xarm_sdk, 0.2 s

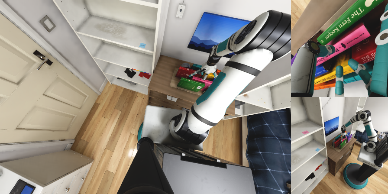R 538 -228 193, -5 -20 -98, 97 -25 0, 39, tips 0 -28 146, 110 -36 132, 16 22 146, -16 22 146, -108 -35 134. Base. Camera -2 195 905, 36 6 -93, 16 -99 0
arm.set_servo_cartesian([537.7, -228.1, 193.3, -180.0, 11.9, 75.5])
arm.set_gripper_position(211)
arm.move_thumb(0.0, -28.1, 146.2)
arm.move_index(110.0, -35.5, 131.9)
arm.move_middle(16.1, 22.2, 145.8)
arm.move_ring(-16.1, 22.2, 145.8)
arm.move_little(-107.9, -35.1, 133.8)
base.move(0.0, 0.0, 0.0)

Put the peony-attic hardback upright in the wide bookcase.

arm.set_servo_cartesian([537.8, -229.0, 175.5, -180.0, 11.9, 75.5])
arm.set_gripper_position(221)
arm.move_thumb(0.0, -28.9, 146.5)
arm.move_index(114.4, -36.9, 127.6)
arm.move_middle(16.8, 23.1, 146.1)
arm.move_ring(-16.8, 23.2, 146.1)
arm.move_little(-111.9, -36.1, 129.8)
base.move(0.0, -0.1, 0.0)
